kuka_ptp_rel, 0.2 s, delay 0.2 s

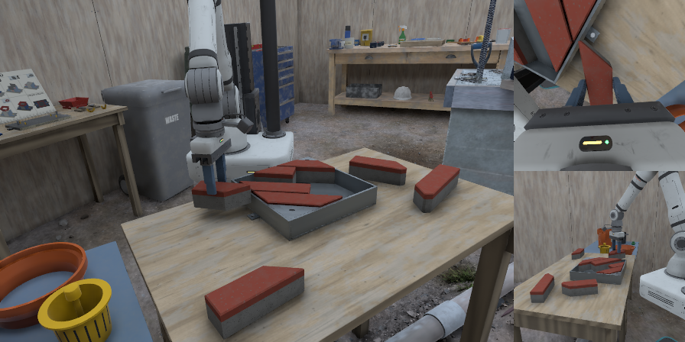R joints -12 16 124 0 40 -70, 464 85 87, 0 0 -100, 99 -14 0, 50. Torso joints 423. Base. Camera 1146 319 416, -90 -18 -39, -17 98 -7

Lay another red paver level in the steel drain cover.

PTP_REL {A1 -1.08, A2 -0.76, A3 -0.57, A4 -0.02, A5 1.34, A6 1.09}
GRIP(37.8)
